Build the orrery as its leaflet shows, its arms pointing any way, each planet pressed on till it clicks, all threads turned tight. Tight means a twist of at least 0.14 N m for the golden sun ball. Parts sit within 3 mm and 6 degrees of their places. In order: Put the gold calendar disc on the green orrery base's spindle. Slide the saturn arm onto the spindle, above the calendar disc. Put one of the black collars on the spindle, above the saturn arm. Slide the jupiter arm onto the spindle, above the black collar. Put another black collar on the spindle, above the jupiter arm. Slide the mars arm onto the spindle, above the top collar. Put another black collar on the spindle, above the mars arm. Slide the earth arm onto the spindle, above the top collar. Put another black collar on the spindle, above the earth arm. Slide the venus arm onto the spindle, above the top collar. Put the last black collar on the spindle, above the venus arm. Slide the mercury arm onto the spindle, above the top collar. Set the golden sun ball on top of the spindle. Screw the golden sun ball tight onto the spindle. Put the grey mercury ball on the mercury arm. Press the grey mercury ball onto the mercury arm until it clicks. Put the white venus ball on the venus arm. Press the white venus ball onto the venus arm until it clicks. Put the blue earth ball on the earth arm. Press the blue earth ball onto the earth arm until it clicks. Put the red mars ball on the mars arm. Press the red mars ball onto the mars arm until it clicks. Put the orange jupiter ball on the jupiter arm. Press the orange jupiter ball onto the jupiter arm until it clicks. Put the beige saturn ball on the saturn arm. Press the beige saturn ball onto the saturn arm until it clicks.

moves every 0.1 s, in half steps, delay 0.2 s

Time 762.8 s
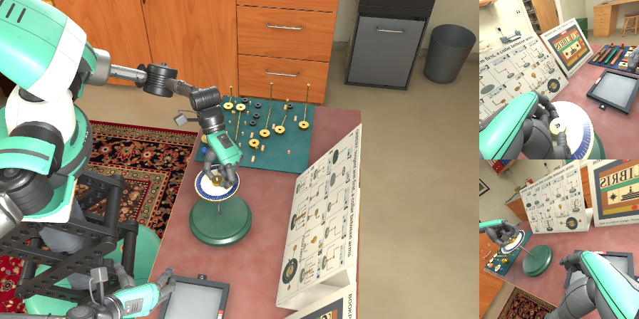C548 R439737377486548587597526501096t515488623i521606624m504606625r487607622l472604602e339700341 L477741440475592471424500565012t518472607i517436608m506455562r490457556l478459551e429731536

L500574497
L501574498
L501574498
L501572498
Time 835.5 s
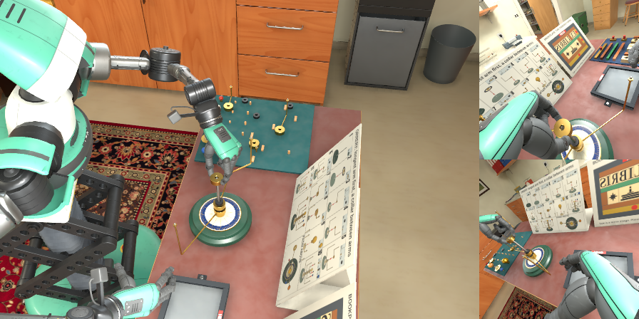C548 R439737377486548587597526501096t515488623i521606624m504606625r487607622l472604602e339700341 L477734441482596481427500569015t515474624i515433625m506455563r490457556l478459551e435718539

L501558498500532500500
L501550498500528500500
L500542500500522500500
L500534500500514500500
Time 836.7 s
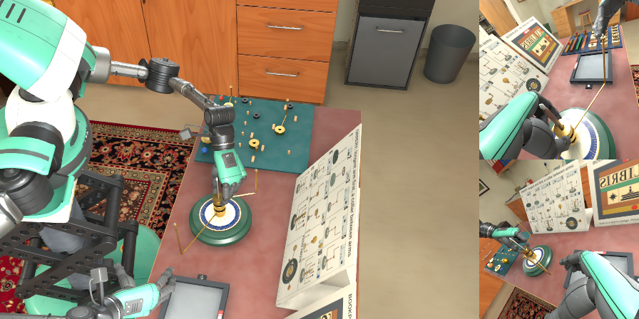C548 R439737377486548587597526501096t515488623i521606624m504606625r487607622l472604602e339700341 L478753441477596487453501588015t515474624i515433625m506455563r490457556l478459551e433725536

Lt500500501i500495502m500501503r500501501
L500504500t500523502i499473501m500502507r500503503l500500501
Lt499533500i499466498m500501506r500503506l501502505
Lt501531499i501471498m500500506r500500507l500501504
Lt500519497m500500506r500500507l501502506
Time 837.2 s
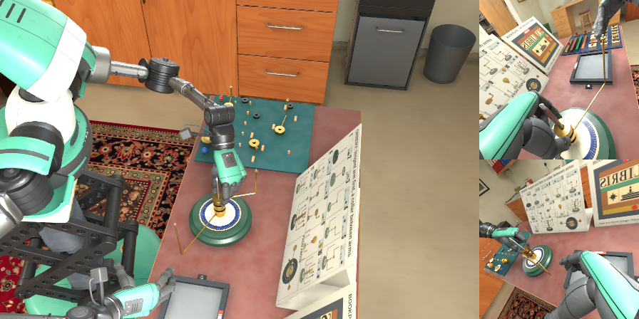C548 R439737377486548587597526501096t515488623i521606624m504606625r487607622l472604602e339700341 L477753441477596487453500588032t515484626i514418627m507456567r490459558l478459552e432725536

Lt500510498i501493499r500500504l500501504
Lr500501503
Lt500503499l500500502
L500498500t500494501i500502501
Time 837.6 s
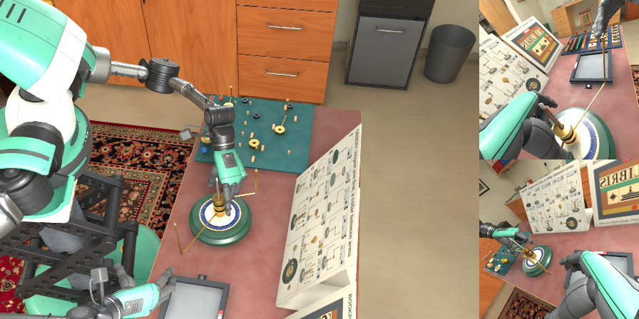C548 R439737377486548587597526501096t515488623i521606624m504606625r487607622l472604602e339700341 L477753441477596487453500588070t515510624i515395624m506457574r490460565l479461558e432725536

L500478500t500488501i500507501
L500456500502500501500t500485500i500512501
L500440503t500488496i500513499
L501434506500498500500t500489489i500512492
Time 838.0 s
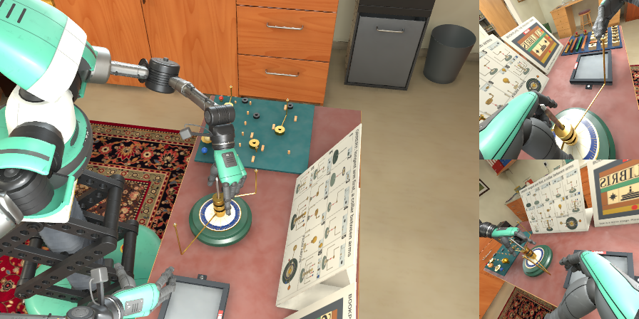C548 R439737377486548587597526501096t515488623i521606624m504606625r487607622l472604602e339700341 L478750441477596487453500588060t515503624i515401625m506457574r490460566l478461560e434723536

L503430515500494500500t501488484i500512485e512462510
L505432528500490500500t501490486i501511484
L510440547500484500500t501492492i501510490
L513450566500478500500t500496497i500503496
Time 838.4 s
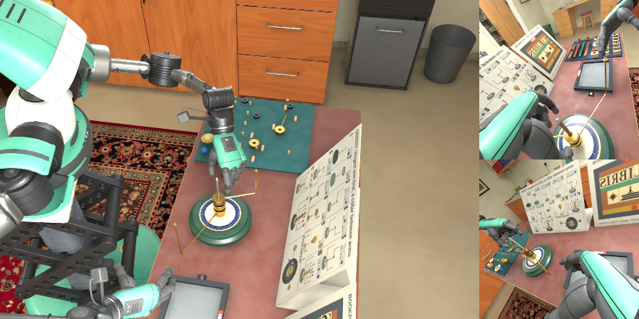C548 R439737377486548587597526501096t515488623i521606624m504606625r487607622l472604602e339700341 L478735443477597487450500587034t516487612i515419615m506457574r490460566l478461560e436716538

L518466585501472498500t500496499i500503499
L519484596501468498500t500498499i501502499l500500499
L520502602503464500500t500494499i501507498m500500498r500500498l500500498
L521512603503464500500t500499500i500501500m499500500r500499500l501500500
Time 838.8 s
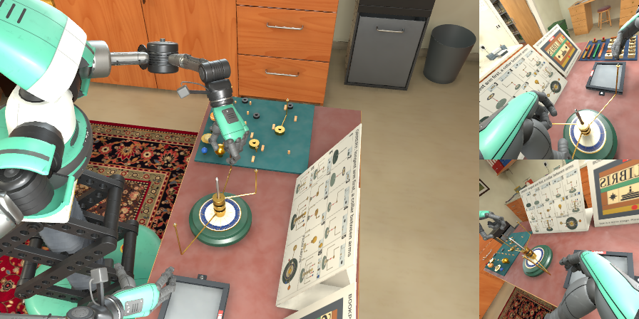C548 R439737377486548587597526501096t515488623i521606624m504606625r487607622l472604602e339700341 L482726458481597484435500576025t516481606i516425608m506457574r490460566l478461560e431714550

L522520602500466500500t500496499i500504499m500500499r500500499l501500499e449494564
L522528602500466500500t500501500i499498501m500500501r500500501l500500501
L522536599503466500500i500499501
L521538597503466500500t500502501l500500501
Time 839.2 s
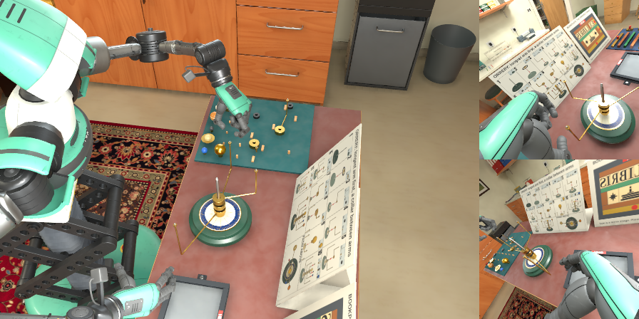C548 R439737377486548587597526501096t515488623i521606624m504606625r487607622l472604602e339700341 L486728480486597480418500557019t516477606i517430607m506457574r490460565l479461559e419713564

L520544595501466498500i500499500
L519548593501466498500
L520552592503468500500
L520552592503468500500
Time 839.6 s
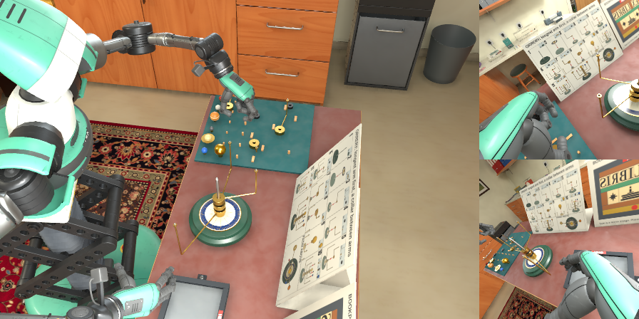C548 R439737377486548587597526501096t515488623i521606624m504606625r487607622l472604602e338700341 L491737501492597478406500534021t516478606i517428608m506456574r490460566l479461560e408714573

L520556589501468498500
L518558588501470498500
L518562588503470500500
L518562585503470500500e475494511
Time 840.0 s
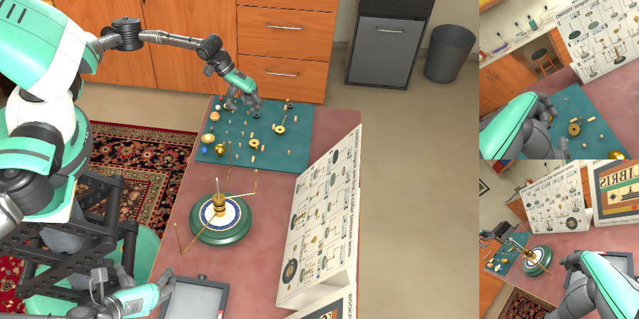C548 R439737377486548587597526501096t515488623i521606624m504606625r487607622l472604602e338700341 L495748520498598478401500511021t516479606i517428607m506456574r490460566l479461560e399714577

L518564582500472500500
L518562575500474500500
L516560552503482500500
L515548528
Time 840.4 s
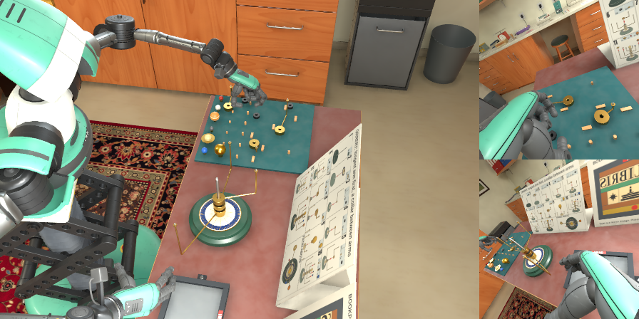C548 R439737377486548587597526501096t515488623i521606624m504606625r487607622l472604602e339699341 L499761539502598479401500489021t516479606i517428607m506456574r490460566l479461560e395714579

L508530512501498498500
hold
hold
hold
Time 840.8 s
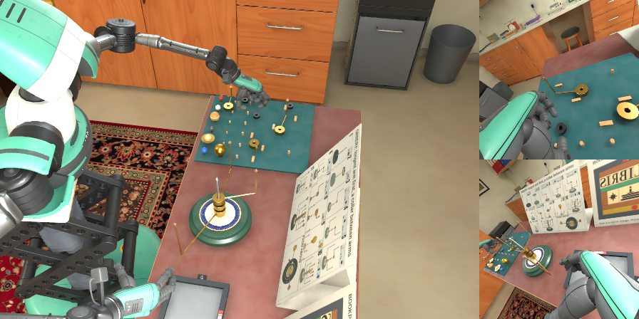C548 R439737377486548587597526501096t515488623i521606624m504606625r487607622l472604602e339699341 L501769544503598480401500484021t516479606i517428607m506456574r490460566l479461560e395716578

L508520506
L517538511499498502500
L517546511
L512544510t501498500i500502500
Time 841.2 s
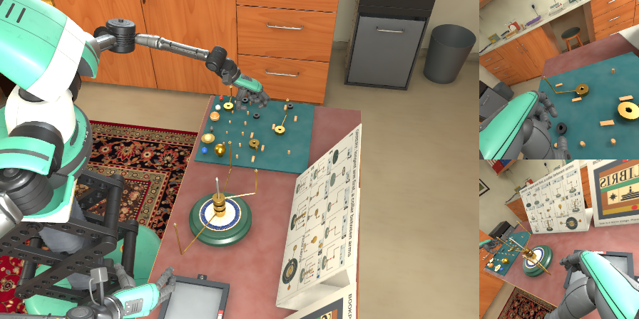C548 R439737377486548587597526501096t515488623i521606624m504606625r487607622l472604602e339699341 L502772545503598480401500483021t516479606i517428607m506456574r490460566l479461560e397718577

L508538506t500497499i500503499r500500499l500500499
L503530503t500498500i500502500r499500500l501500500
L500518500t500497499i500503499m500500499r500500499l500500499
Lt501493498i501507498m500500497r500500497l500500498
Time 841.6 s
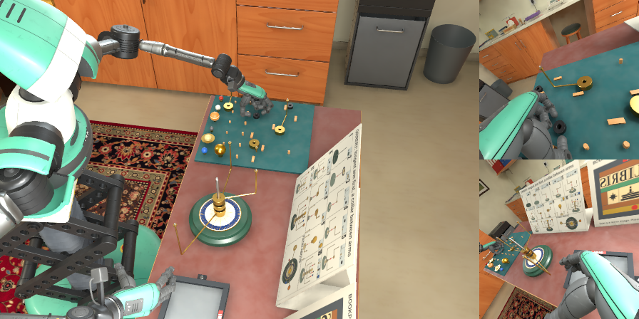C548 R439737377486548587597526501096t515488623i521606624m504606625r487607622l472604602e339699341 L505780547503598479401499483019t517477606i517430607m506456574r490460566l479461559e398721575

Lt501489497i502510496l500500497
Lt500501501i499498501m500500501r500500501l500500501
Lt500503502i499499502
hold
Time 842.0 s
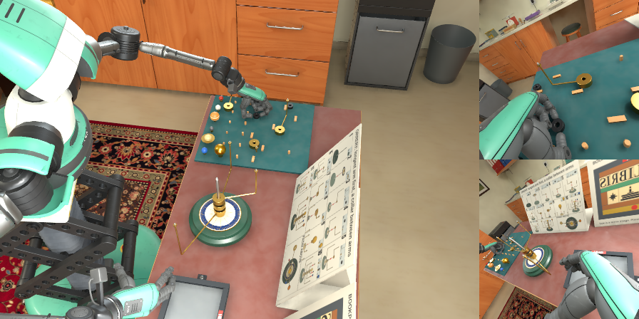C548 R439737377486548587597526501096t515488623i521606624m504606625r487607622l472604602e339699341 L505781547503598479402500483009t517470604i518436605m506457571r490460563l479461557e398721574

L499502502t500500501i500504500m500500498r500499498l500499498
L499504502t500499500i501505499m500500497r500500497l501500497
Lt500498500m500500497l501499497
Lt500498500m500500497r500500497l501499498
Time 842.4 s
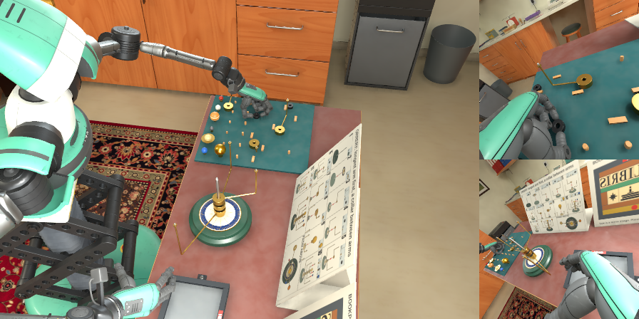C548 R439737377486548587597526501096t515488623i521606624m504606625r487607622l472604602e339699341 L505781547503598479402500483011t517472605i518436607m506457573r490459564l478461558e398721575

Lt500497500i500503499m500500497r500500497l501499498
Lt500498500m500500497l500500498
Lt500497499i501505499m500500497r500500497l500500498
Lt500497499m500500497l500500498
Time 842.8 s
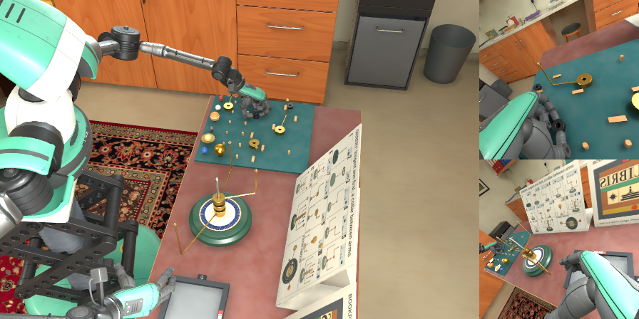C548 R439737377486548587597526501096t515488623i521606624m504606625r487607622l472604602e339699341 L505781547503598479402500483008t518470605i518437607m506457569r490460561l479460555e398721575

L503500500m500500497r500499497l500499498
L503486500m500500497l500499498
L501466496
L501442480500504500500m500499498r500499499l500499499
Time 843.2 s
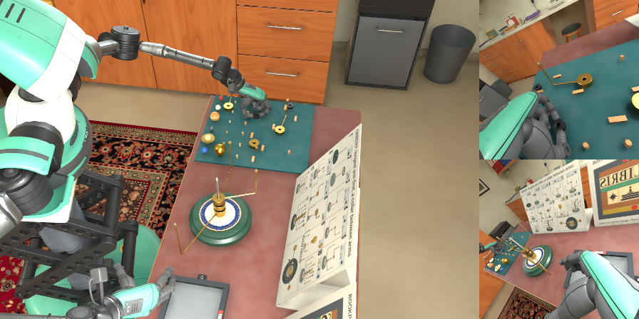C548 R439737377486548587597526501096t515488623i521606624m504606625r487607622l472604602e339699341 L505780547503598479402499483008t518470606i518437608m506456565r490459558l479459553e398721575

L503430459500510500500
L504428439500516500500e518482500
L503434424500518500500m500499500r499499499e525484495
L501440420500520500500
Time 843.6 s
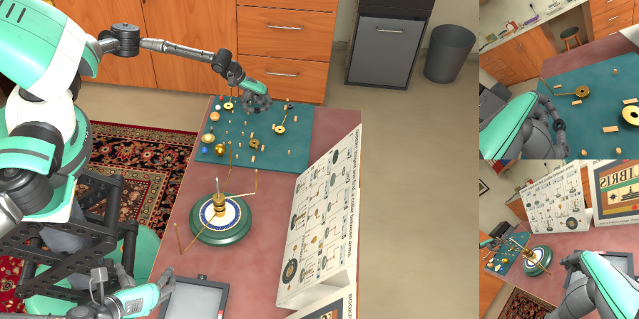C548 R439737377486548587597526501096t515488623i521606624m504606625r487607622l472604602e339700341 L505768541502598479401500487008t518469606i518437608m506456563r490458557l478458551e400718575

L499442419500520500500
L496442417500520500500
L496444414499522502500
L493448414499522502500
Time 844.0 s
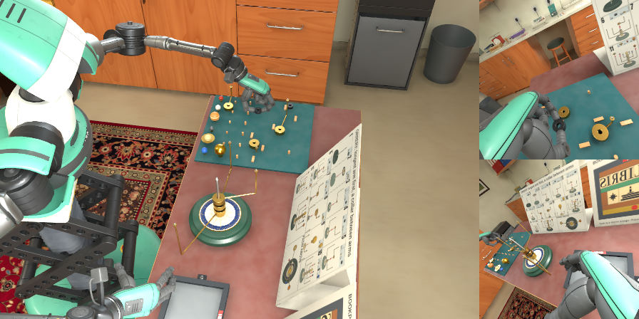C548 R439737377486548587597526501096t515488623i521606624m504606625r487607622l472604602e339700341 L506754524500598480400500502008t518469606i518437608m506455563r490458556l478458551e407716572

L490450411500522500500
L486452410500522500500
L484456409500522500500
L481460409498524499500e541488469
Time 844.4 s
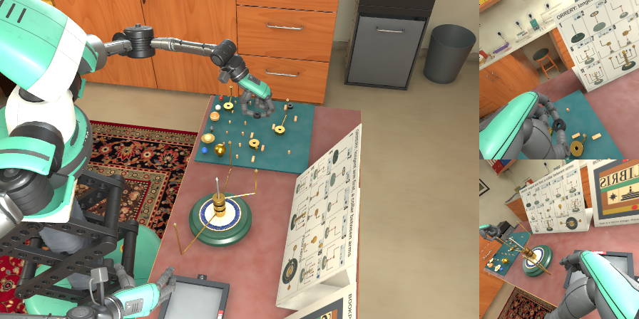C548 R439737377486548587597526501096t515488623i521606624m504606625r487607622l472604602e339700341 L504743505496598480402500518008t518469606i518437608m506455563r490458556l478458551e415716566

L478464407498524499500e541486466
L474468409500524500500
L471472406500524500500
L467476408499524502500
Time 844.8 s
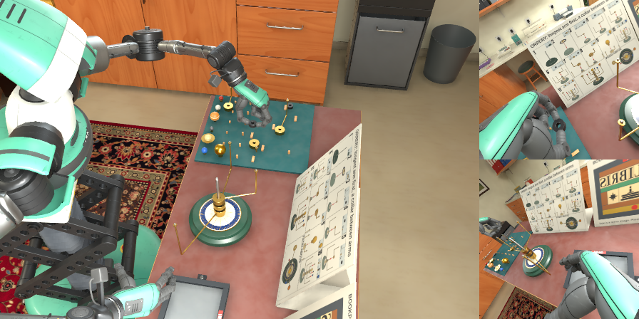C548 R439737377486548587597526501096t515488623i521606624m504606625r487607622l472604602e338700341 L500734486493598480406500535008t518469606i518437608m506455563r490458556l478458551e424714559

L464480405499524502500
L460486407500524500500
L459492409500524500500
L456500415500522500500
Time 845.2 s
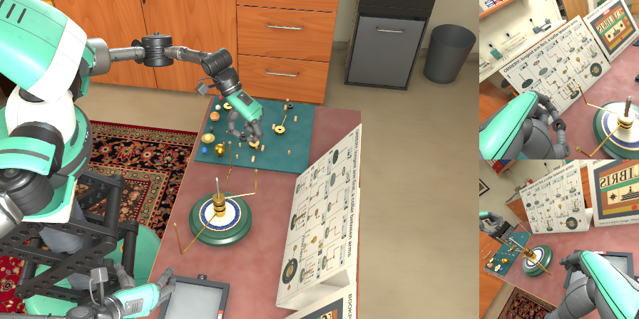C548 R439737377486548587597526501096t515488623i521606624m504606625r487607622l472604602e339700341 L492729465489598482414500551008t518469606i518437608m506455563r490458556l478458551e431714549

L456508422500518500500
L460516438498512499500e513500472
L470520457
L484516479
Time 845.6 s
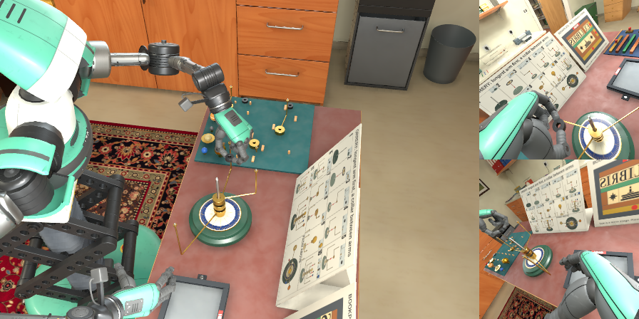C548 R439737377486548587597526501096t515488623i521606624m504606625r487607622l472604602e339700341 L483729448486598484423500563008t518469606i518437608m506455563r490458556l478458551e436714541

hold
hold
hold
hold
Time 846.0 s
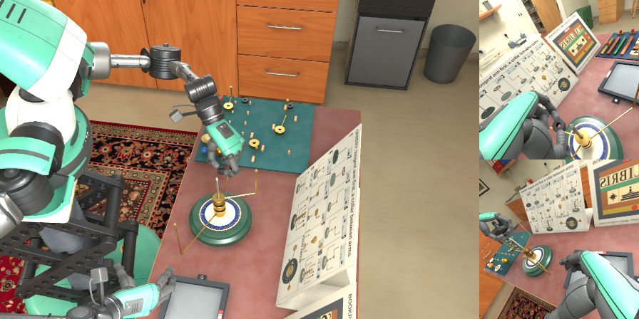C548 R439737377486548587597526501096t515488623i521606624m504606625r487607622l472604602e339700341 L480731444487598484423500564008t518469606i518437608m506455563r490458556l478458551e436715540

L491504492
L482506485502500501500
L482510485
L489510491
L495512496
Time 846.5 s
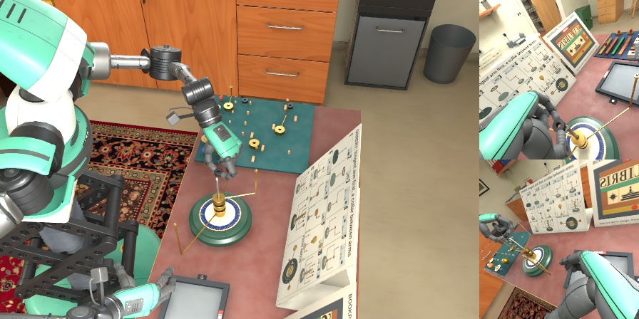C548 R439737377486548587597526501096t515488623i521606624m504606625r487607622l472604602e338700341 L478732441486598484423499564008t518469606i518437608m506455563r490458556l478458551e436715538

L498510499
L498510499
L500510500
hold
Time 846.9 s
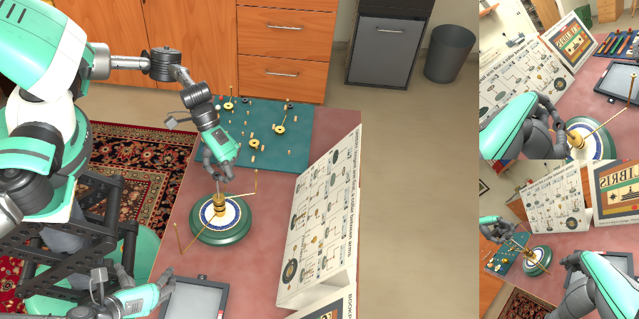C548 R439737377486548587597526501096t515488623i521606624m504606625r487607622l472604602e338700341 L477734441486598484423499564008t518469606i518437608m506455563r490458556l478458551e436716538

hold
hold
L499520502495500503500
L499538502491500508500
L500552503483500514500
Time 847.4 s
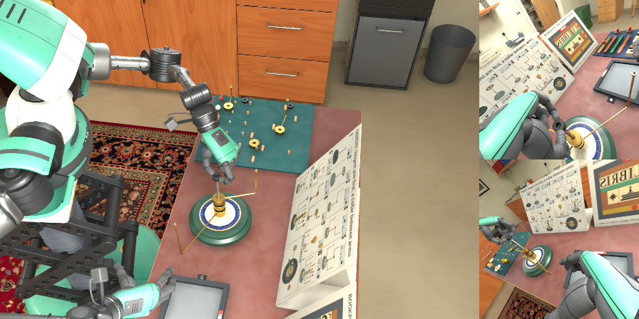C548 R439737377486548587597526501096t515488623i521606624m504606625r487607622l472604602e338700341 L477735441486598484423500564008t518469606i518437608m506455563r490458556l478458551e435718539

L500558503480500517500
L502562501485500511500
L500562500
L499550502
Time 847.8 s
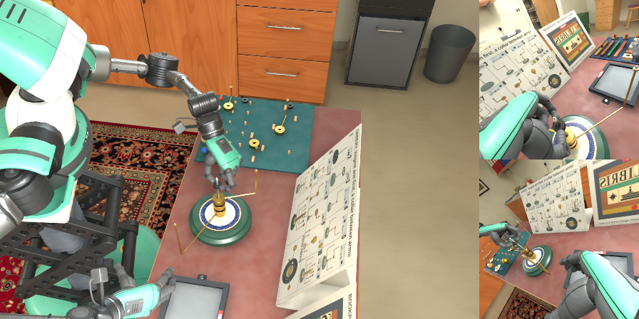C548 R439737377486548587597526501096t515488623i521606624m504606625r487607622l472604602e338700341 L477745440476593473423499564008t518469606i518437608m506455563r490458556l478458551e430726541

L499534502500500500500i500505498
Lt500499500i500502499
Lt500501500i500499500
Lt500502500
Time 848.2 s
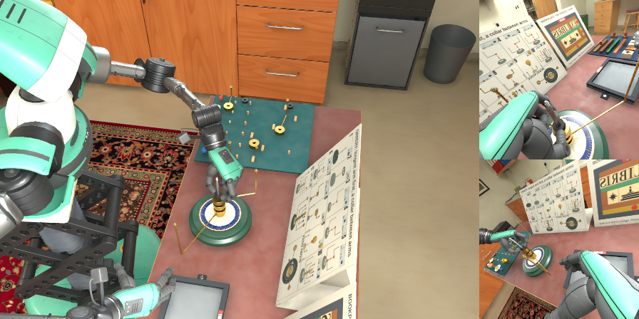C548 R439737377486548587597526501096t515488623i521606624m504606625r487607622l472604602e338700341 L477754440476593471424500564008t518469606i518437608m506455563r490458556l478458551e428729541

Lt500503500i500498500
L500500500t500503500i500497500
L500494500t499505500i499494500m500501502r500501501l500501501
L500484500m500501505r500503503l500500503
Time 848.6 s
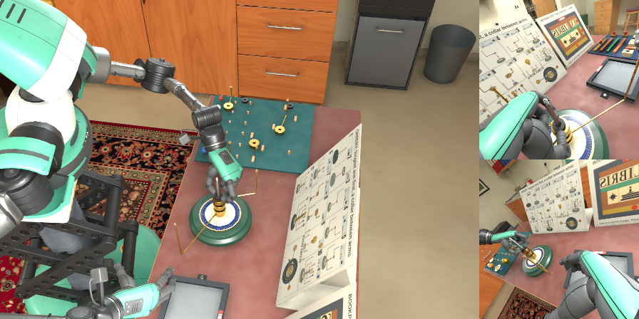C548 R439737377486548587597526501096t515488623i521606624m504606625r487607622l472604602e339700341 L477754441476593472424500564012t518472606i518435608m506455563r490458556l478458551e428729541

L500480500i499497500m500500506r500502506l500501504
L500486500m500500506l501502506
Li500501500m500500506
Lm500501505r500500502l500501502
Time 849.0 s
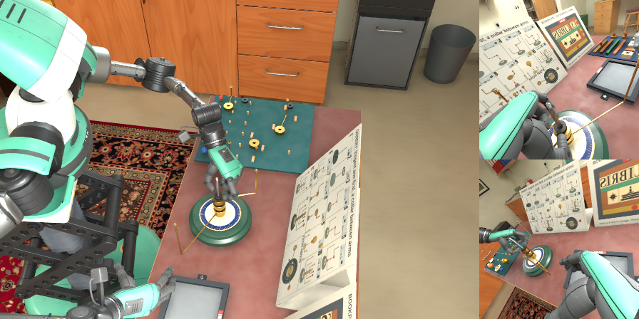C548 R439737377486548587597526501096t515488623i521606624m504606625r487607622l472604602e339700341 L477751441476593472424500564018t517476606i517430608m506456568r490460560l478459555e429728541

Lr500500502l500500502
hold
Lt500502505i499496506r500500502
Lt500511514i497485515
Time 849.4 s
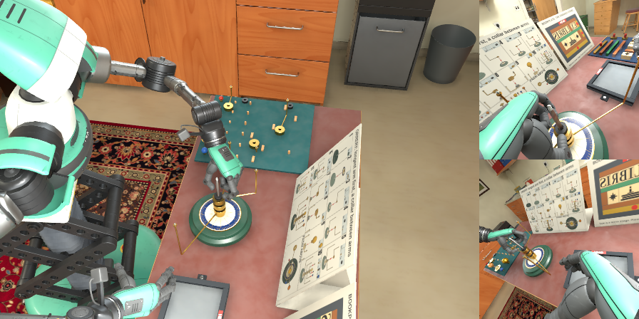C548 R439737377486548587597526501096t515488623i521606624m504606625r487607622l472604602e339700341 L477751441476593472424500564017t517476606i517431608m506456574r490460564l478460559e429728541

Lt500524518i498472516r500500502
Lt499531512i500470509
Lt499524504l501501500
Lt498513499i501492498
Lt498506499
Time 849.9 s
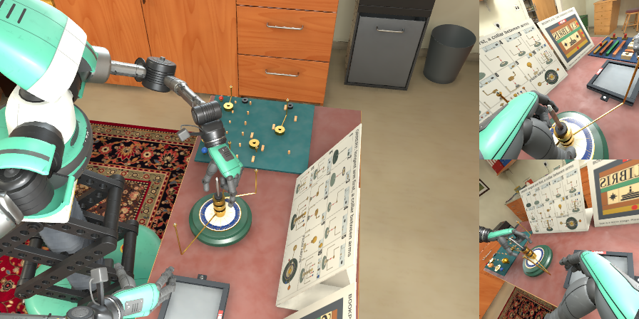C548 R439737377486548587597526501096t515488623i521606624m504606625r487607622l472604602e339700341 L477751441476593472424500564060t517503625i515399625m506456574r490460566l478460559e429728541

hold
Lt500495501i500505502
L508488509t500488501i499514502
L519472524t500486501i499518502
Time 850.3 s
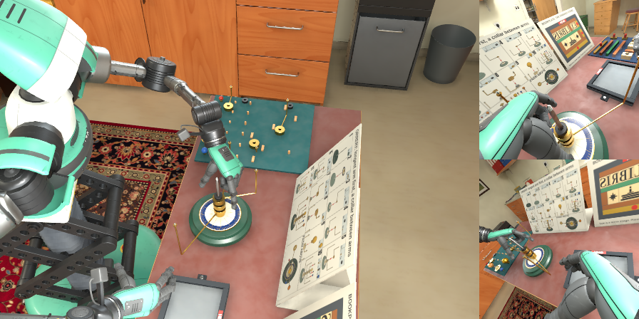C548 R439737377486548587597526501096t515488623i521606624m504606625r487607622l472604602e338700341 L477751441476593472424500564072t515512623i516395623m506456574r490460566l479461559e429728541

L525458539500496500500t500489500i500513500
L525454552500492500500i500510500e499470530
L520452566500484500500t500498499i500510500e490470544
L513454578500474500500t500499498i500505500e479474553
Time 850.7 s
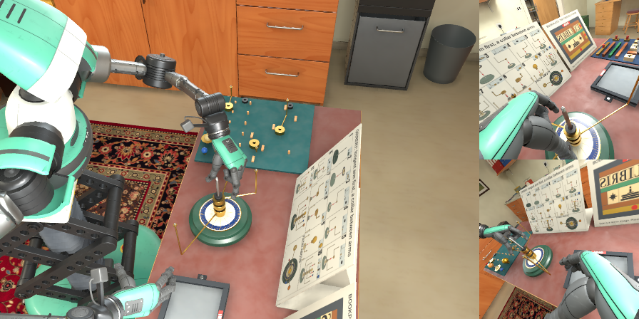C548 R439737377486548587597526501096t515488623i521606624m504606625r487607622l472604602e338700341 L481744446476593471422500563047t515497627i515413625m506456574r490460566l479461559e429723545

L511460584500468500500t500493500i500505500
L510468586500464500500t500489500
L512482585500464500500t500499500
L518490585499464502500t500497500i501507499m500500499r500499498l500500499
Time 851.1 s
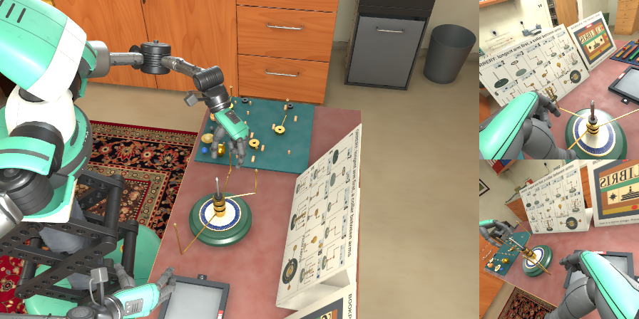C548 R439737377486548587597526501096t515488623i521606624m504606625r487607622l472604602e339699341 L484734463483593467411500546039t515492625i515421626m506456574r490460566l479461559e423719557

L524500584499464502500i500500499m500500501r500499500l500500501
L528508583500464500500t500496500i500499500l500500501
L533516582500464500500t500496500m500500501r500500501l500500501
L539524582500462500500i500502500l500500499
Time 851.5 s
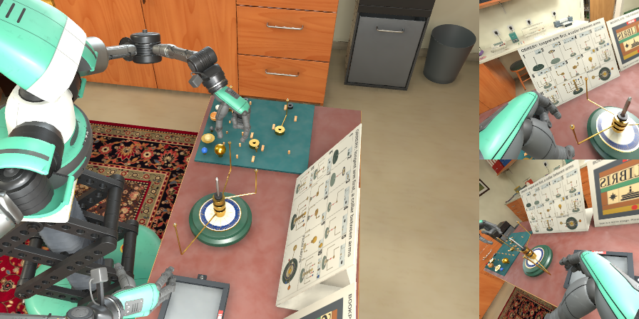C548 R439737377486548587597526501096t515488623i521606624m504606625r487607622l472604602e339700341 L489732481492593463402500520033t515488625i515425625m506456574r490459565l479461559e415718566

L544534578502462501500t500499500i500499500l501500500e479494519
L548542576502464501500t500499500i500499500
L553548577501464498500
L554552573501464498500
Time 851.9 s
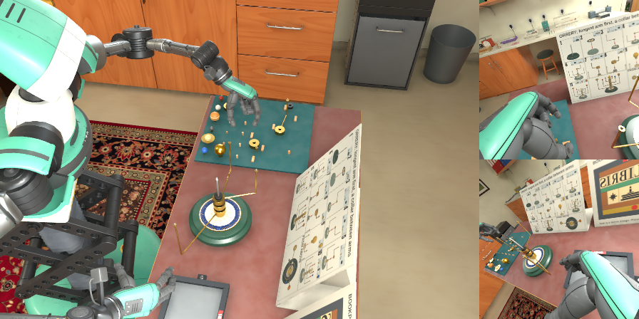C548 R439737377486548587597526501096t515488623i521606624m504606625r487607622l472604602e339700341 L498738499502593462400499493030t515485625i515423625m506456574r490460566l479461560e410717570

L555558569500466500500
L557560566500466500500
L557566560501468498500
L555566553501472498500
